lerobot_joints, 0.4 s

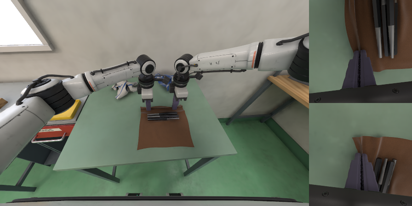R joints 104 19 -122 80 -71 66 140, 525 -115 864, 0 0 -100, -100 -6 0, 2. L joints 79 12 -82 73 78 -92 -26, 518 33 864, 0 0 -100, -100 -6 0, 2. Torso joints 349. Base. Head 0 48. Camera 148 0 1317, 67 0 -74, 0 -100 0
{"right_j1.pos": 103.8, "right_j2.pos": 19.0, "right_j3.pos": -121.7, "right_j4.pos": 79.6, "right_j5.pos": -70.7, "right_j6.pos": 66.4, "right_j7.pos": 139.6, "right_grip.pos": 2, "left_j1.pos": 78.6, "left_j2.pos": 11.7, "left_j3.pos": -82.1, "left_j4.pos": 73.0, "left_j5.pos": 77.6, "left_j6.pos": -91.8, "left_j7.pos": -26.2, "left_grip.pos": 2, "t1.pos": 349.5, "forward.pos": 0.0, "left.pos": 0.0, "turn_left.pos": 0.0, "pan.pos": 0.0, "tilt.pos": 48.1}

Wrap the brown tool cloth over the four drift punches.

{"right_j1.pos": 104.2, "right_j2.pos": 19.2, "right_j3.pos": -121.6, "right_j4.pos": 80.0, "right_j5.pos": -70.5, "right_j6.pos": 66.9, "right_j7.pos": 139.7, "right_grip.pos": 0, "left_j1.pos": 78.8, "left_j2.pos": 11.9, "left_j3.pos": -81.8, "left_j4.pos": 73.6, "left_j5.pos": 77.8, "left_j6.pos": -92.2, "left_j7.pos": -25.9, "left_grip.pos": 0, "t1.pos": 349.3, "forward.pos": -0.1, "left.pos": 0.0, "turn_left.pos": 0.0, "pan.pos": 0.0, "tilt.pos": 48.1}
